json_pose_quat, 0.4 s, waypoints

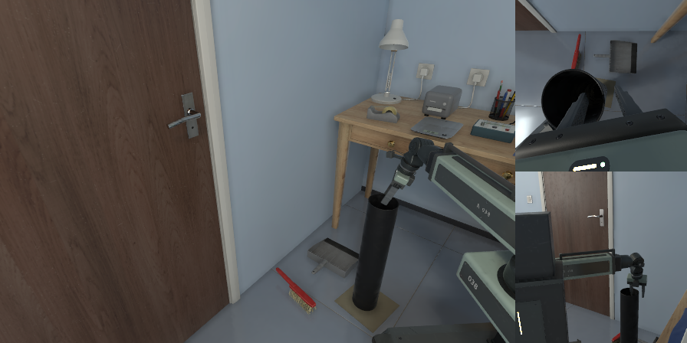R 162 -576 594, 28 -16 -95, -50 -86 0, 55. Camera 691 477 1350, 0 -87 -50, -100 3 -4
{"arm": {"position": [0.162, -0.576, 0.594], "rotation": [0.041, 0.953, -0.257, 0.157], "gripper": 0.055}}

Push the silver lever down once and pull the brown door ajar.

{"arm": {"position": [0.161, -0.576, 0.694], "rotation": [0.043, 0.952, -0.257, 0.162]}}
